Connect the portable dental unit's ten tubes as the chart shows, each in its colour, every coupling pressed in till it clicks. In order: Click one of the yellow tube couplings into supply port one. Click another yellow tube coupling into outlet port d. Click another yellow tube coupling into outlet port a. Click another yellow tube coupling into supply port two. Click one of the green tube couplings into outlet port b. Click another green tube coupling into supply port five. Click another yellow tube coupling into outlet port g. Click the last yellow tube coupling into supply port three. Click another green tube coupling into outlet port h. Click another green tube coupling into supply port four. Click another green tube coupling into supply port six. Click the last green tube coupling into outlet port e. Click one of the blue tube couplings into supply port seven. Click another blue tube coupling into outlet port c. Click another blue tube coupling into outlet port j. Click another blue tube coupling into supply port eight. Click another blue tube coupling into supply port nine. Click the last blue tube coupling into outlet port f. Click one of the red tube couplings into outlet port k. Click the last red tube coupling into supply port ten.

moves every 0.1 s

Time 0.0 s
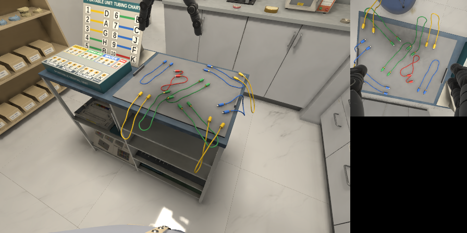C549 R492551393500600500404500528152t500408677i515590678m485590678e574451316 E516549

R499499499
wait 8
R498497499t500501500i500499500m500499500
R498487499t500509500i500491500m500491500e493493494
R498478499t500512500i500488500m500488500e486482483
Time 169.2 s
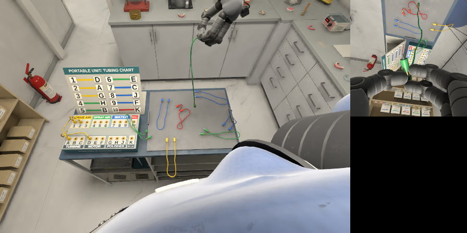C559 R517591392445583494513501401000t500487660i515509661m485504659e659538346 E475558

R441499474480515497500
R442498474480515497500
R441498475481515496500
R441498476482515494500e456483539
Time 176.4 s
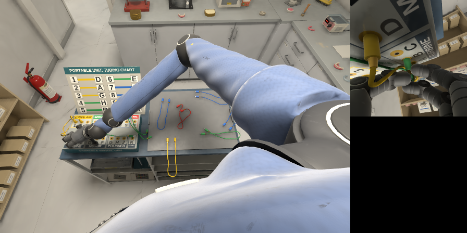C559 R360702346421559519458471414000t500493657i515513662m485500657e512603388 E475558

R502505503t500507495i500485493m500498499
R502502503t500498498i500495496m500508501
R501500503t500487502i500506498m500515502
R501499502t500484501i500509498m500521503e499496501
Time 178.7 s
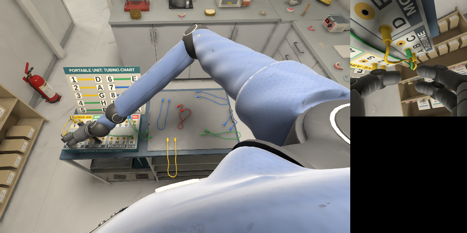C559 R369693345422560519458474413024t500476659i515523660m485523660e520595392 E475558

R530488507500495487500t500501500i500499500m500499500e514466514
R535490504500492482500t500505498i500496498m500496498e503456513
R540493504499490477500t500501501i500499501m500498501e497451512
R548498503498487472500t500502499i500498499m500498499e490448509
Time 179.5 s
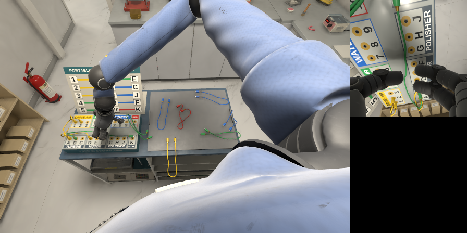C559 R410691348472596496480490402017t500480658i515519660m485519660e518559399 E475558

R539511500493487477500
R526517500495491484500
R513515499497495490500
R505508498
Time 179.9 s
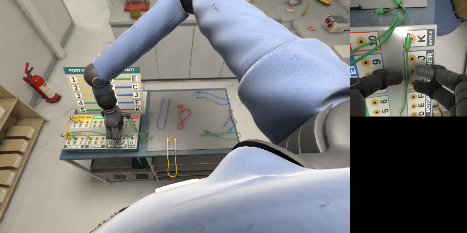C559 R423698348497599486491486401017t500480658i515519660m485519660e511557397 E475558

hold
hold
hold
R506504498
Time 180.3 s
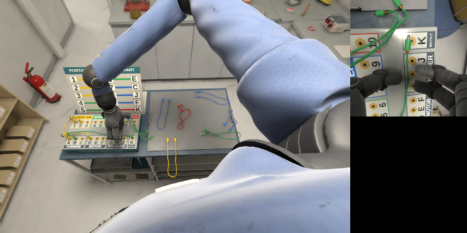C559 R423698348498599486491486401017t500480658i515519660m485519660e510558397 E475558

R512510498500502500500
R516514497
R516514497500502500500
R510514498
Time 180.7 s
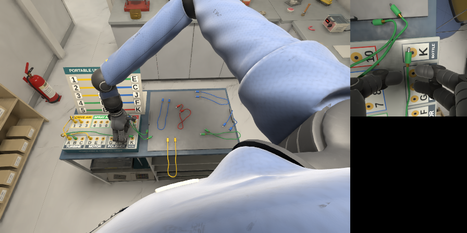C559 R430704348498599486489486402017t500480658i515519660m485519660e515562398 E475558

R503512499e499507499
R500508499
R499504499
hold
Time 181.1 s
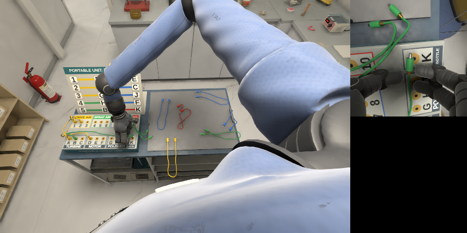C559 R431709348498599486488486402017t500480658i515519660m485519660e515564398 E475558

hold
Rt500504500i500496500m500496500
Ri500495500m500495500
Rt500504500
Rt500503500i500495500m500495500
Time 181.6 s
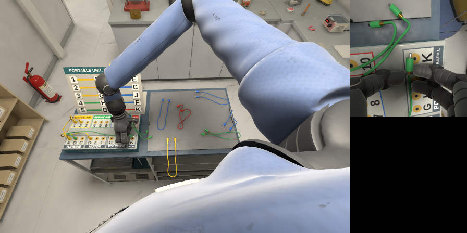C559 R431709348498599486489486402010t500483658i515515660m485515660e515564398 E475558

Rt500503500i500495500m500495500
Rt500503500i500501500m500495500
Rt500503500i500502500m500495500
Rt500504500m500495500
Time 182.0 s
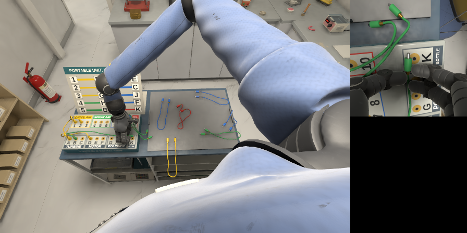C559 R431709348498599486489486402003t500487658i515514660m485510660e515564398 E475558

Rm500495500
Rt500499500m500495500
Rt500499500m500499500
Rt500503499i500497499m500498498
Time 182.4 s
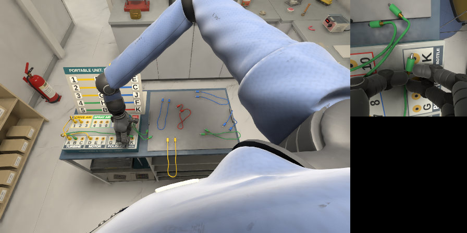C559 R431709348498599486489486402001t500487658i515515660m485506661e515564398 E475558

hold
R500498498
R500495498i500497499
R500492499
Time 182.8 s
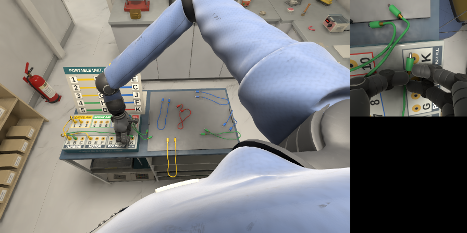C559 R431708348498599486489486402000t500489658i515514660m485506660e515564398 E475558

R499489499t500503498i500497499m500497499
R499485499
R500482499t500504498i500497499m500496498
R500483499i500496499
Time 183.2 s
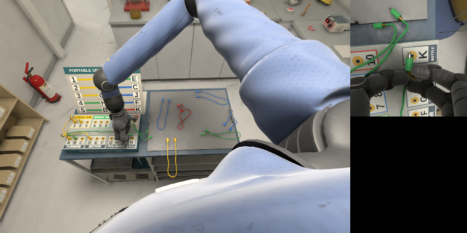C559 R431702348498599486488486402000t500489658i515513660m485506660e517560399 E475558

R500485498t500505497i500496498
R499491498m500496497
hold
Rt500505497
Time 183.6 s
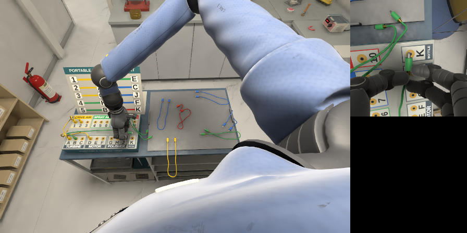C559 R431698348498599486488486402000t500489658i515513660m485506660e517558399 E475558

Rm500496498
R499497499
R496487500
R491475501500500501500e501483501
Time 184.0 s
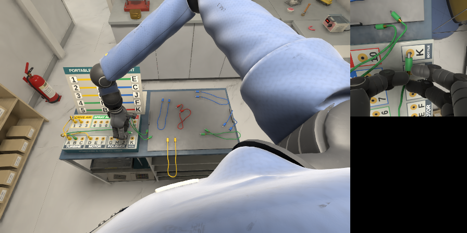C559 R430696348498599486489486402000t500489658i515513660m485505660e517556399 E475558

R483464502500500504500e503479502
R475458503499500506500e506477502
R469455504499500507500
R465454506499499507500
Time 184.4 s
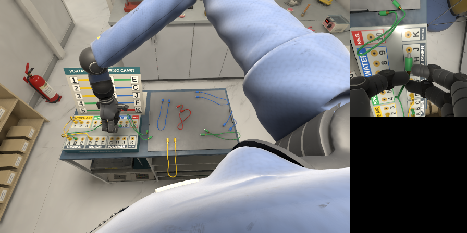C559 R420680350490598485490484402000t500490658i515513660m485505660e518547399 E475558

R464454506499499507500t500506496i500495498m500496497
R461453507499500508500t500505497i500496498m500496498e501481499
R460456505499500508500e498481498
R459457504499499508500t500506497i500496498e494485497
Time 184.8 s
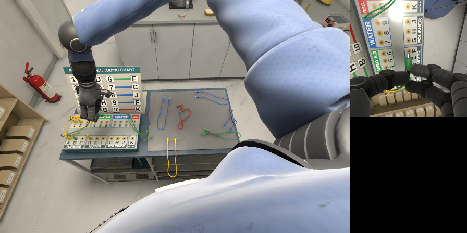C559 R403658353479596484493482402000t500490658i515513659m485505660e517536398 E475558

R456459503499499508500t500505497e491489497
R454463502499500508500e487492496
R452466501499500508500t500506496i500495498m500496497e484495495
R450467499499500509500t500507496i500494498m500495497e482496494
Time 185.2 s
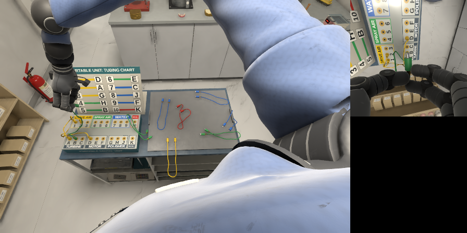C559 R382642354468593482496479402000t500490658i515513659m485505660e511531396 E475558

R449470498499500509500t500506496i500495498
R447472497500499508500t500507496
R447473497500499508500t500508495i500493497m500494496
R448475497500500509500t500509494m500493496e477502492
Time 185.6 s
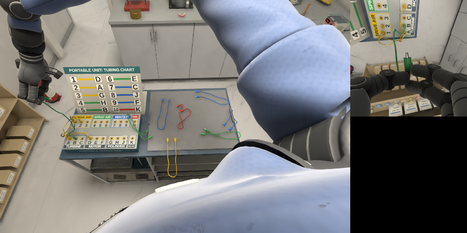C559 R359629354458589480500478403000t500490659i515512659m485505660e500530392 E475558

R452485500500500509500t500510493i500492496m500492495e479507493
R461499504500500509500t500512493i500491496m500491495e485516496
R489522508499500509500
R519541511499500509500
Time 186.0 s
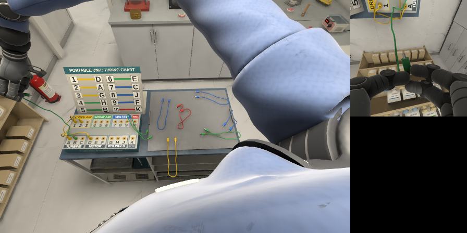C559 R344629356448583479503477403000t500491659i515511660m485505660e496535392 E475558

R536548512499501509500t500512492i500491495m500490494
R540548511499501509500t500511493i500492496m500491495e551546517
R539548510500500509500t500511492m500490494e550543513
R537548509500499508500t500512492i500491496e549544509
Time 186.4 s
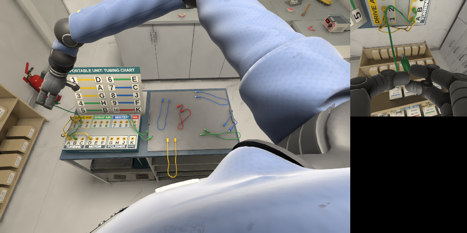C559 R359650361438575478506477403000t500491659i515511659m485505660e516554398 E475558

R536549508499499508500e548547505
R535547509499500508500i500491495e547545502
R534549509499500508500m500490494e545544499
R532550509499500508500e540543496
